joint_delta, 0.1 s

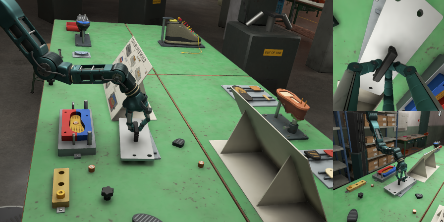R joints 44 30 68 9 -60 166, 477 -363 67, 0 0 -100, -85 53 0, 8, tips 0 -25 152, 5 3 152, -5 3 150. Torso joints 805. Base. Camera -257 -1307 746, 62 65 -44, 75 -65 11

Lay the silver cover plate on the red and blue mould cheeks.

R500498521499484503522t500531483i466480466m532481468 B500500500
